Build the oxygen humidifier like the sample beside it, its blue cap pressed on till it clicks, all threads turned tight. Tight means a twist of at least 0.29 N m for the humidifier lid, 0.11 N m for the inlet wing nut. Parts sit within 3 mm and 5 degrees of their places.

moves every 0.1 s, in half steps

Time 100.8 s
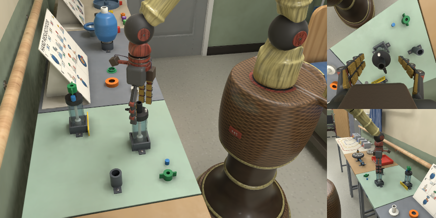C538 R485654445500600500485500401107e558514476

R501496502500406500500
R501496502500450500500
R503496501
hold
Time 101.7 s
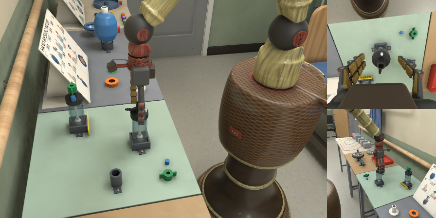C538 R484654445500600500518500402101e557514476

R503496501500500500460
R503496501500500500460
R502496499500500500460
R503496501500500500460
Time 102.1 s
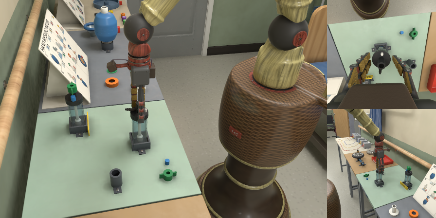C538 R484653445500600500518500402072e557514476

R502496499500500500460
R503498501500500500460
R501498502500500500490
R501498502500500500490
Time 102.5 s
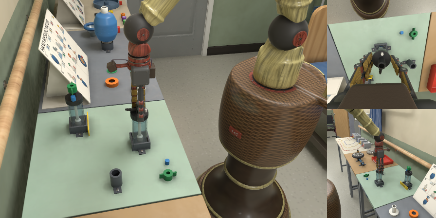C538 R484653445500600500518500402057e557514476

R503498501500508500490
R503498501500544500500
R503498501500584500500
R503498501500608500500
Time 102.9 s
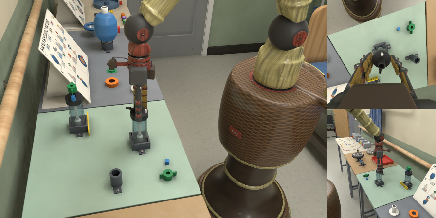C538 R484653445500600499490499401057e557514476

R503498501500612500500
R503498501500612500500
R503498501499612498500
R503498501499614498500
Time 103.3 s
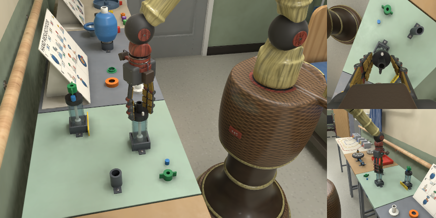C538 R484654445499600500423499436057e558514476

R503498501499614498500
R503498501499612498500
R503498501499612498500
R503498501499614498500
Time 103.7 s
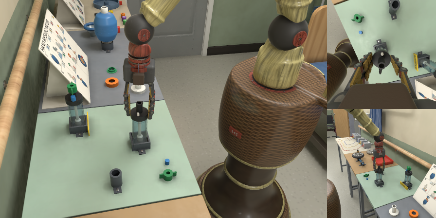C538 R484654445499600500400499509057e558514475

R503498501499614498500
R503498501499612498500
R503498501497612499500
R503498501497612499500
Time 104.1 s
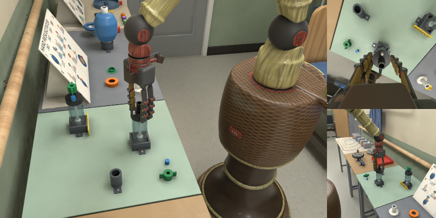C538 R484654445500600501436499577057e557514475

R502498499497614499500
R502498499497614499500
R502498499497612499500
R502498499498612501500
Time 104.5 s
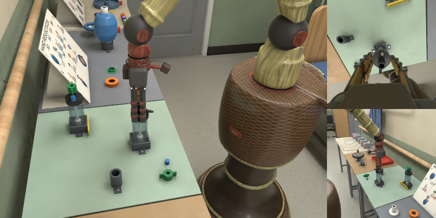C538 R484654445500600501499499600057e557514475

R502498499498614501500
R502498499498614501500
R503498501498612501500
R503498501498612501500
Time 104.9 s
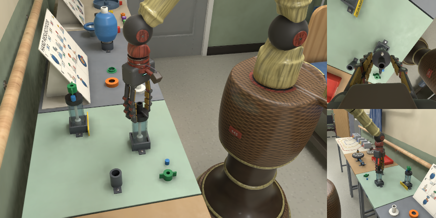C538 R484654445501600501576499564057e557514475

R502498499498612501500
R502496499498614501500
R502496499498614501500
R503498501499612503500
